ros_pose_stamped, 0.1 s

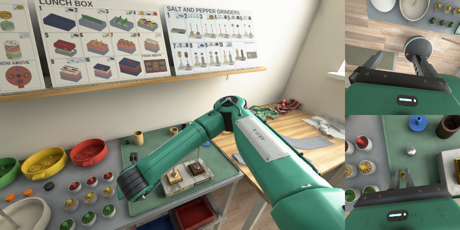R 512 -27 25, 50 -1 -87, 0 -100 1, 16. L 336 383 335, 0 0 -100, 0 -100 0, 110. Base. Head -22 30. Camera 138 -32 566, 80 -32 -50, -37 -93 0
right_pose: {position: {x: 0.5120, y: -0.0267, z: 0.0248}, orientation: {x: 0.966, y: 0.003, z: 0.259, w: 0.005}}
right_gripper: {position: 0.0162}
left_pose: {position: {x: 0.3356, y: 0.3834, z: 0.3352}, orientation: {x: 1.000, y: 0.001, z: -0.002, w: 0.001}}
left_gripper: {position: 0.1100}
base: {forward: 0.0000, left: 0.0000, turn_left: 0.000}
head: {pan: -0.382, tilt: 0.524}

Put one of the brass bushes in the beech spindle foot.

right_pose: {position: {x: 0.5123, y: -0.0276, z: 0.0619}, orientation: {x: 0.966, y: 0.003, z: 0.259, w: 0.005}}
right_gripper: {position: 0.0000}
left_pose: {position: {x: 0.3353, y: 0.3833, z: 0.3354}, orientation: {x: 1.000, y: 0.001, z: -0.002, w: 0.000}}
base: {forward: 0.0000, left: -0.0001, turn_left: 0.000}
head: {pan: -0.382, tilt: 0.525}
